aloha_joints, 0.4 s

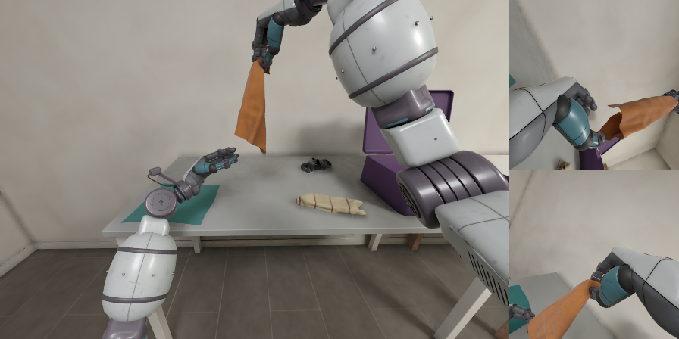R joints 125 18 -31 87 51 -86 17, 891 -23 1272, 41 24 -88, 76 43 48, 0, tips 22 53 151, 30 71 154, 6 68 152. L joints 67 9 -2 103 77 -42 57, 859 77 1004, 11 -93 34, -99 -12 -1, 52, tips 21 -22 153, 30 -94 155, 6 -94 155. Torso joints 234. Base. Head 0 24. Camera 284 0 1214, 91 0 -41, 0 -100 0
[1.171, 0.164, -0.033, 1.803, 1.346, -0.740, 0.995, 0.44, 0.021, -0.022, 0.153, 0.030, -0.094, 0.155, 0.006, -0.094, 0.155, 2.186, 0.316, -0.548, 1.512, 0.890, -1.493, 0.290, 0.00, 0.022, 0.053, 0.151, 0.030, 0.071, 0.154, 0.006, 0.068, 0.152, 0.234, 0.000, 0.000, 0.000, 0.000, 0.420]

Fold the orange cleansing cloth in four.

[1.171, 0.164, -0.033, 1.803, 1.347, -0.739, 0.994, 0.44, 0.021, -0.021, 0.153, 0.030, -0.094, 0.155, 0.005, -0.094, 0.155, 2.173, 0.307, -0.473, 1.426, 1.112, -1.464, 0.040, 0.00, 0.024, 0.071, 0.143, 0.029, 0.055, 0.148, 0.007, 0.065, 0.150, 0.234, 0.000, 0.000, 0.000, -0.001, 0.421]
